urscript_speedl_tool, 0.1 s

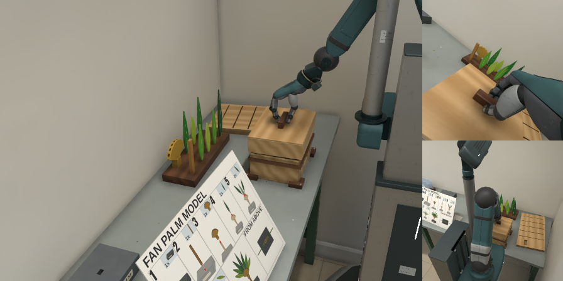R 203 653 1255, -5 99 -9, -92 -1 38, 13, tips 15 32 124, 21 60 126, 4 61 125. Base. Camera 833, -3 50 87, 100 5 0

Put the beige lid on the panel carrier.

speedl(in_tool([0.000, 0.000, 0.000, 0.00, 0.00, 0.00]), a=5)
rq_move(254)
set_thumb([0.000, 0.000, 0.000])
set_index([0.000, 0.000, 0.000])
set_middle([0.000, 0.000, 0.000])
set_base([0.000, 0.000, 0.00])
